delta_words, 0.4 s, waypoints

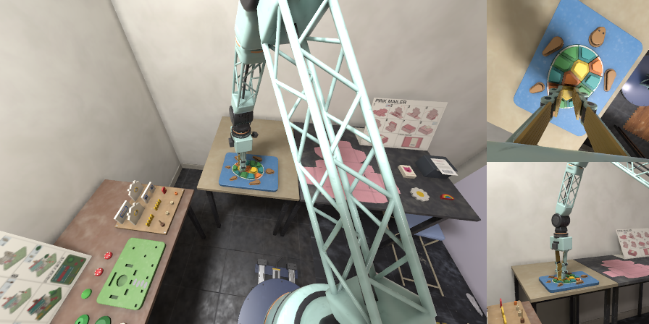R -10 765 635, 0 100 0, 25 0 -97, 27. Base. Camera 1582, 0 76 65, 100 0 0

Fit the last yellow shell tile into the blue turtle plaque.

R down 7 tipaway 0 close 2 B500500500
